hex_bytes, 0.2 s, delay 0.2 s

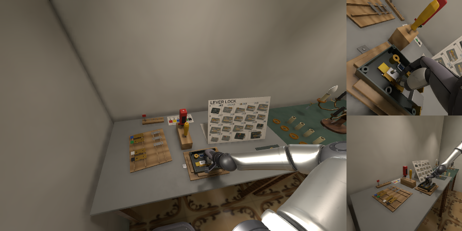R 185 641 310, -7 100 -2, -18 0 98, 1, tips 13 29 103, 14 49 104, 6 38 52, -8 36 47. Base. Camera 1511, 0 68 73, 100 0 0

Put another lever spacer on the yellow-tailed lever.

7F7801830800800800FFF800800800800800800800800800800800800800800800
